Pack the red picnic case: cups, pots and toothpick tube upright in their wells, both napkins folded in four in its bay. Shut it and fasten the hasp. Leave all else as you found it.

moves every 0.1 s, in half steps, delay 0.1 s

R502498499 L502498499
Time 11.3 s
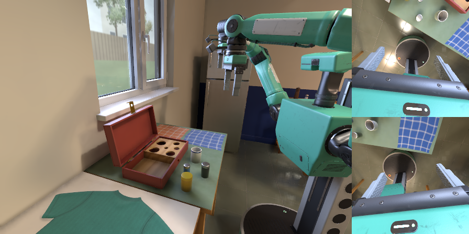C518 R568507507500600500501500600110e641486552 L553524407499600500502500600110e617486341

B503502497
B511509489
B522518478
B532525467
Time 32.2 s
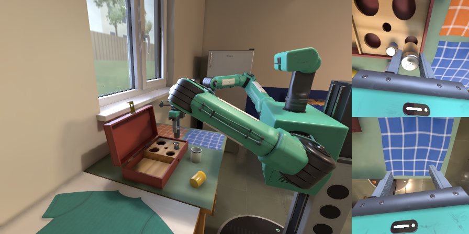C518 R555585516500600500517500599080e633529566 L503597479501600499542500591037e511527388

hold
hold
hold
L503514497
L505528496
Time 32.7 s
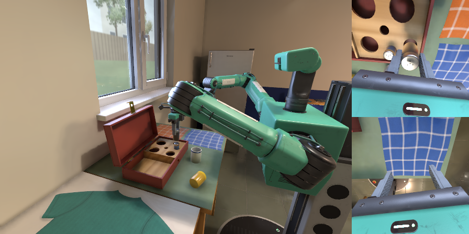C518 R555585516500600500517500599080e633529566 L502599479500600500542500591037e511528388

L505532496
L502526496
L500526497
L502530499
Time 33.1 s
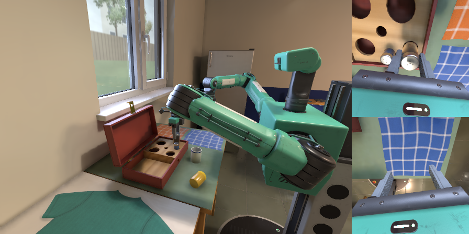C518 R555585516500600500517500599080e633529566 L503606479501600500542500591037e509532388

L503536497e498516510
L502536496
L502520499
hold
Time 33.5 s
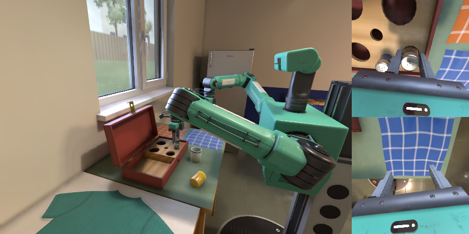C518 R555585516500600500517500599080e633529566 L503613479501600500542500591037e509534389

L500502497
hold
L500504497500500500510
hold
hold
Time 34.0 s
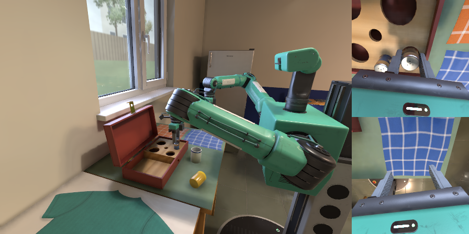C518 R555585516500600500517500599080e633529566 L503614478500600499541500591046e509534389

hold
L503496500
L503472500
L503444500
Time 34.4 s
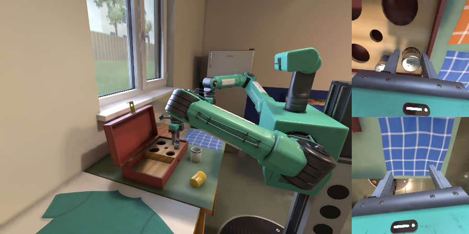C518 R555585516500600500517500599080e633529566 L503614478501600499541501591046e509534389

L507420486501494504500
L513420465499482508500
L520446438496466517500e521428460
L528476416494452524500e530420458
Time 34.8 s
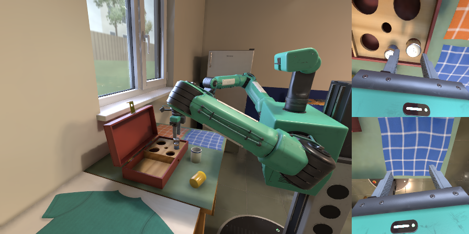C518 R556585516500600500517500599080e633529566 L505599474496600499533503595047e512521382

L531490405492446528500
L533492400492444528500
L535492399492442528500
L535494399492442528500e551436483
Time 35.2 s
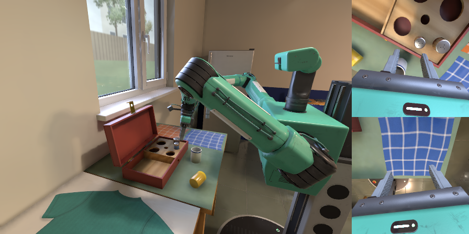C518 R556585516500600500517500599080e633529566 L511597453478597488491510599047e521505374

L539502404492444528500e553442497
L542512408492446528512e548454509
L548526411492452525500e541466520
L552538416494456521516e535476528
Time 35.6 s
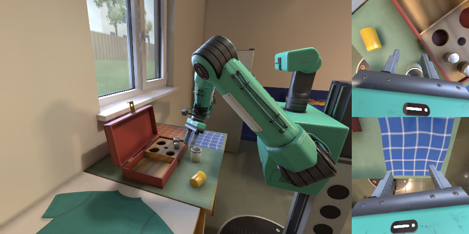C518 R556585516500600500517500599080e633529566 L520598433466590472450508586059e532494374

L554546422496460520500e528486539
L554548427494462518505e525496550
L546542442495470515500
L533530459496478511500
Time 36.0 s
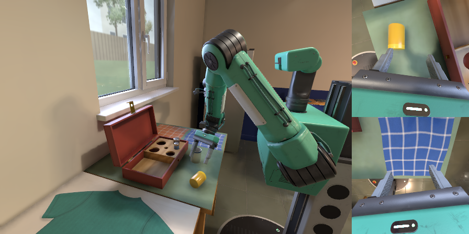C518 R555585516500600500517500599080e633529566 L531609417464583458426502568074e538491384

L517516477498488504500
L506504492500496500500
hold
hold
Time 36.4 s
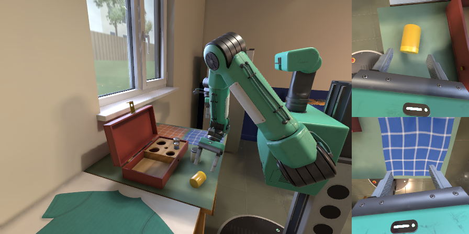C518 R555585516500600500517500599080e633529566 L534612413464582455421500562074e538492386

L494516484
L484532469
L480540464
L481540469
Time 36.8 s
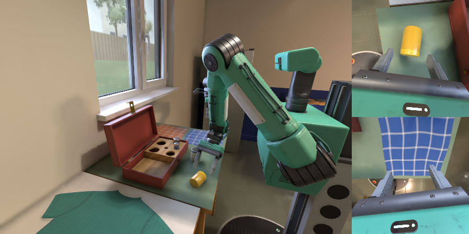C518 R555585516500600500517500599080e633529566 L532617409465582455421500562074e535495386

L483538475e467530499
L487530479e457536487
L494518487e468526488
Le489510496
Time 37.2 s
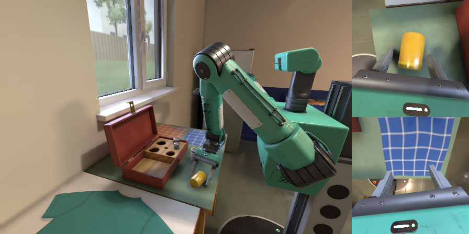C518 R555585516500600500517500599080e633529566 L528624404465582455421500562074e528501385

L502498499500498500500
L502498499500498500465
hold
hold
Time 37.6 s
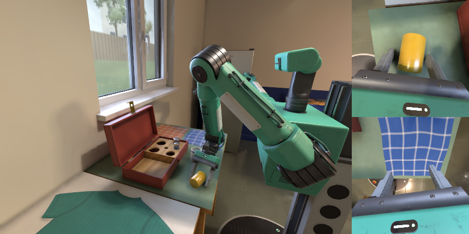C518 R556585516500600500517500599080e633529566 L528625404465582454421500561049e528501384

hold
hold
hold
L502468499
L500440497504500499500
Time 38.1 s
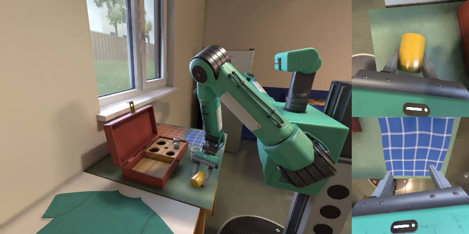C518 R555585516500600500517500599080e633529566 L528622404465582454421500561047e529499383

L499438496515500490500
L500452494527500479500e469502353
L500472497541498470500e451534320
L503490500551496464500e460556315
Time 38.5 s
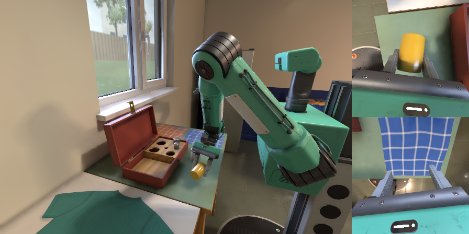C518 R555584516500600500517500599080e633529566 L528612404478593472421500561047e525498352

L504496505555496460500e475572321
L507494505555498460500
L507492505555498460500
L507492505555498460500e501640344
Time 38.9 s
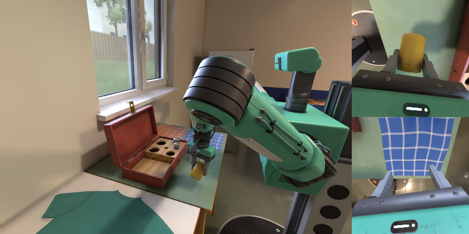C518 R556585516500600500517500599080e633529567 L529611405508599513420499559047e521517314

L503490503555498460500
L503490503554498459500
L505488503554498459500
L504490505554496462500
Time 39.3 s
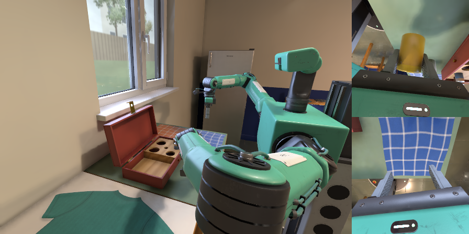C518 R555584516500600500517500599080e633529566 L530609406536579550419500558047e526546289

L500500500543496471500
L499514496530498480500
L500530497515500490500e502526493
L502538499505502496500
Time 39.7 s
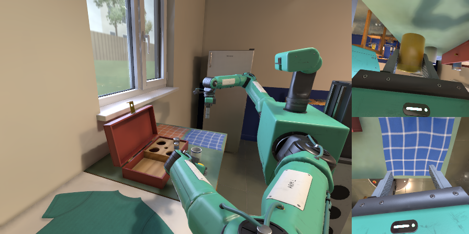C518 R555584516500600500517500599080e633529566 L529612406546557568418500557047e530558282

L503532500
L503524500
hold
L502502499
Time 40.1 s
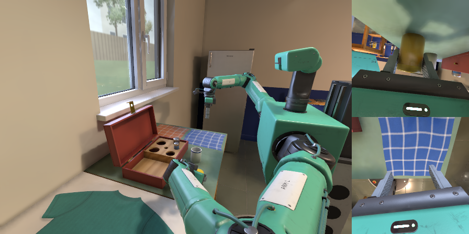C518 R555584516500600500517500599080e633529566 L529618406547557568418500557047e529560283

hold
hold
L502500499500500500527
hold
hold
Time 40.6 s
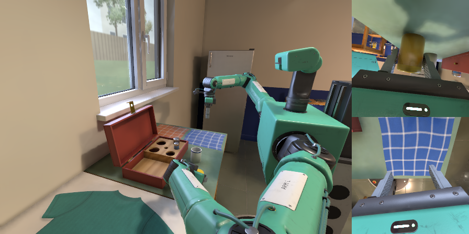C518 R555585516500600500517500599080e633529566 L529618406547557568418499557074e529560283

hold
L503496500491500505500
L502494499479500513500
L500492500467500523500
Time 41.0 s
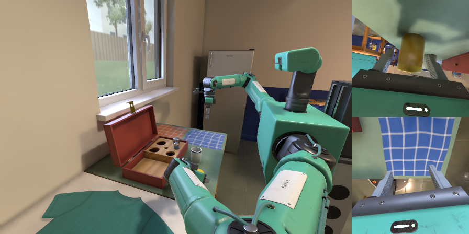C518 R555584516500600500517500599080e633529566 L529617406544564563418500557074e528557285

L502488499457500529500
L500486497451500535500e467420560
L498486494448500537500
L496486493449500536500
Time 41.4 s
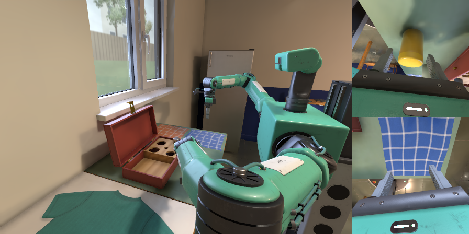C518 R555585516500600500517500599080e633529566 L529615405525590536418500557074e521540297

L495486494449500536500
L498488494455500531500e481406606
L499488496466500524500
L499492496479500515500
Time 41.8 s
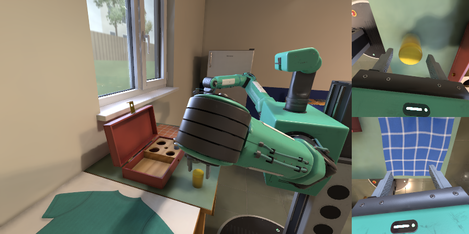C518 R555585516500600500517500599080e633529566 L528613404502600504418500557074e518520317

hold
hold
hold
L502498499500500500500
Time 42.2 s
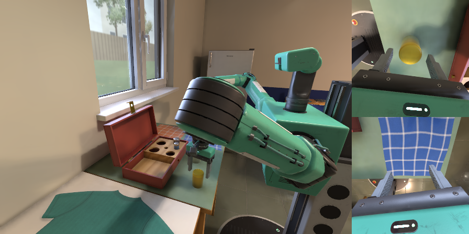C518 R555585516500600500517500599080e633529566 L528612404500600501418500557074e517519320

L500506494
L500522487
L498526486e487530488
L498512491e491524489
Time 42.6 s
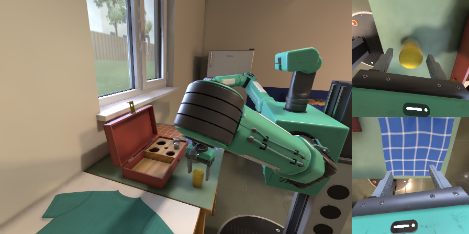C518 R555585516500600500517500599080e633529566 L527616402500600500418500557074e516522319

hold
hold
L503498500500500500465
L502500499
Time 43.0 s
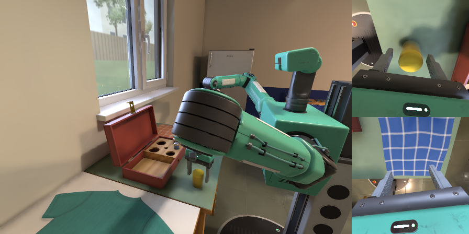C518 R555585516500600500517500599080e633529566 L527616402500600500418500557073e516523318

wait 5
L502498499500500500490
hold
hold
hold
hold
L502470499
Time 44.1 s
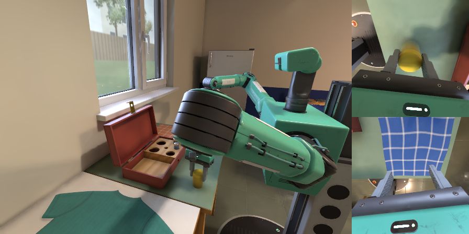C518 R555585516500600500517500599080e633529566 L527616402500600500418500557047e516523318

L500438500
L500410500e531468478
L495398504500502500500e533464483
L486408520500516500500e517472504
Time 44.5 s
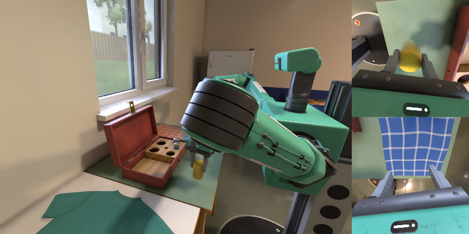C518 R555584516500600500517500599080e633529566 L527599402500600500418500557047e522517314

L474432541500532500500e496484530
L461462559500548500500e475498553
L453486572500560500500e461510568
L449498576502566499500e459516575
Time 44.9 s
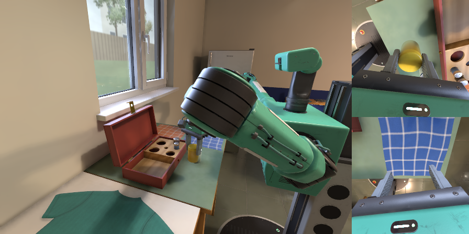C518 R555584516500600500517500599080e633529566 L519589414500600500442500581047e518515324

L449502578502566499500
L449502578501566502500
L447502580501566502500
L446500578503566500500e471528577
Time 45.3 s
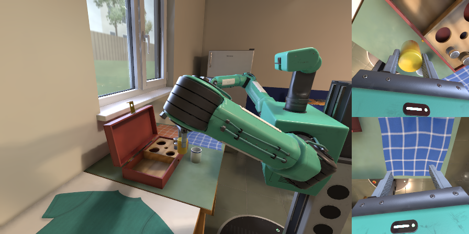C518 R555585516500600500517500599080e633529566 L507590432501600499488501599047e510521341

L447502577503564500500e477528578
L455510568501556502500e479532571
L463522555501546502500e483532560
L476534534501526502500
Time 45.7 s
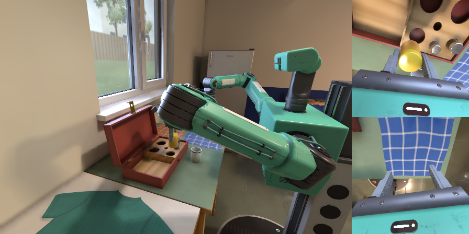C518 R555585516500600500517500599080e633529566 L497593447501600499530500595047e505527356

L489542515501508502500
L497528503
hold
L502496496500500500500
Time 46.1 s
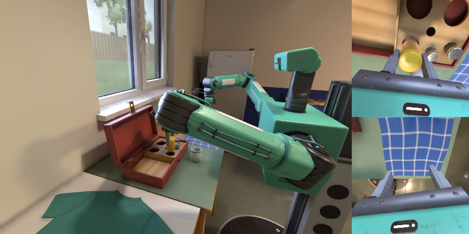C518 R555585516500600500517500599080e633529566 L495599449500600500534500594047e504530358

hold
L502500499
L500512500
L500524500
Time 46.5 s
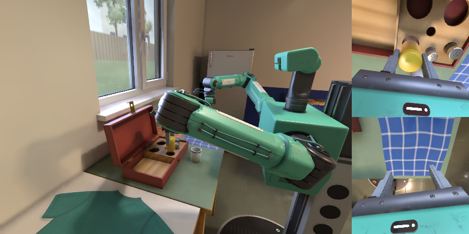C518 R555585516500600500517500599080e633529566 L495600450501600500534500594047e504531358

L502526499
L503524497
L502526496
L502530496
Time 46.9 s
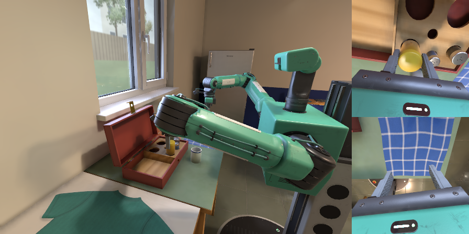C518 R555585516500600500517500599080e633529566 L495606450501600499534500594047e503534359

L502534499
L502534499e495514507
L503522497
hold
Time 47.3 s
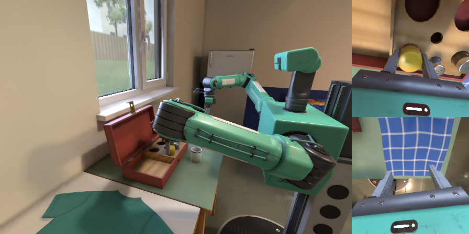C518 R555585516500600500517500599080e633529566 L495613450501600500534500594047e502537360

hold
hold
R491504471 L500498497500500500510
R482510442500498500500 L500494497
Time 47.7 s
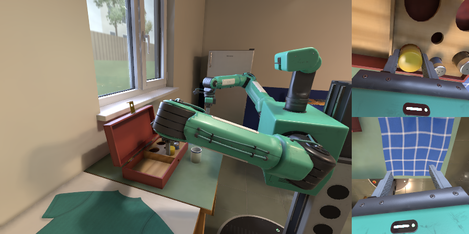C518 R555585514500600500517500599080e631528566 L495613450500600499534500594055e502537360

R471516417500496500500e426460472 L500468497
R466520402500496500503e411454461 L497438497500498500500
R467520397500496500500e403458452 L489414491500490500500
R465522395498496501500e402466447 L479404481501480502500
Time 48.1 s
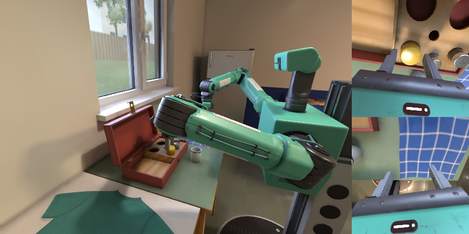C518 R548590495501600500514500599083e613519558 L494602449500600499531500595057e504532358

R464522397500496503500e401470443 L460406469501462502500
R464522397498496501500e401476437 L445414458503444500500
R464522397498496501500e403482430 L436420453503436500500
R465520395498496501500e408488426 L434422451501436502500
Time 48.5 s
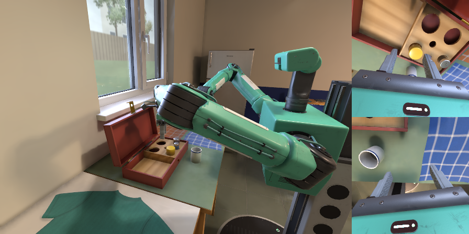C518 R540595473500600500511500599083e592513544 L483583441500600502494498600057e507523351

R467520397498496501503e411494424 L436422453500436503500
R468520401498496501500e418500423 L437422454500436503500
R475516421e437504436 L434424457501434502500
R480512443498498501500e455506454 L429428461503434503500
